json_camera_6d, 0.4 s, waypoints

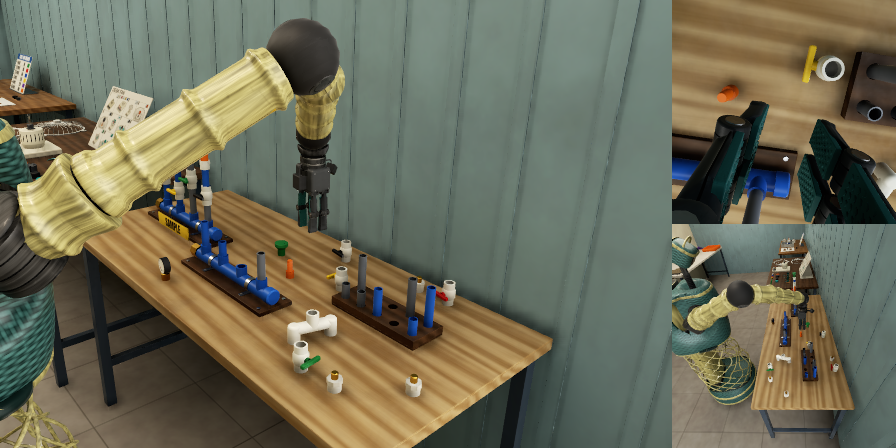R -60 -7 1469, -3 93 37, 56 32 -77, 37. Base. Camera 720, 3 -93 -36
{"arm": {"position": [-0.060, -0.007, 1.469], "rotation": [0.829, -0.187, 0.527, 0.559, 0.320, -0.765], "gripper": 0.037}, "base": [0.000, 0.000, 0.000]}

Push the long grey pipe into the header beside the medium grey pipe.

{"arm": {"position": [0.069, 0.041, 1.432], "rotation": [0.857, -0.169, 0.487, 0.515, 0.324, -0.793], "gripper": 0.037}, "base": [0.000, 0.000, 0.000]}
